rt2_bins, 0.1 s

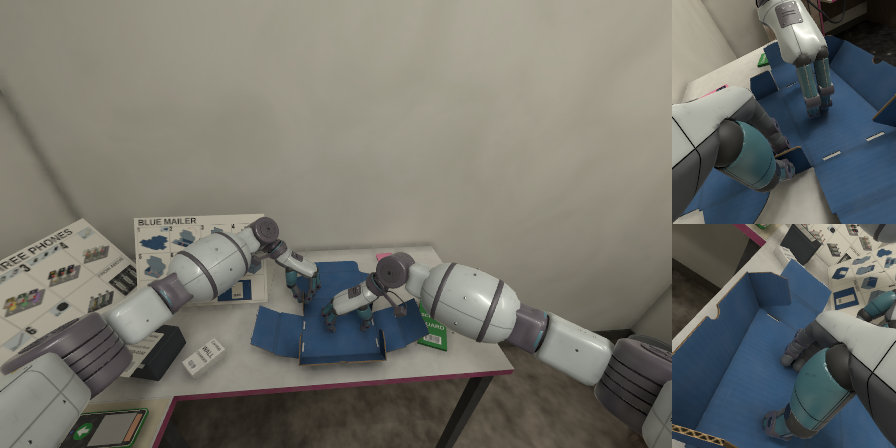R 679 -43 23, 8 0 -100, 5 100 1, 71, tips 23 13 153, 30 103 155, 6 105 154. L 767 96 50, -18 -1 -98, -6 100 0, 0, tips 21 -49 153, 29 -66 154, 5 -67 154. Base. Head -1 31. Camera 185 -1 675, 86 -1 -51, -1 -100 0

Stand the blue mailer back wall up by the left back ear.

0 128 128 128 128 128 128 90 128 128 128 128 128 128 128 128 128 126 128 129 128 122 128 255 128 128 128 128 128 128 128 128 128 128 128 128 128 128
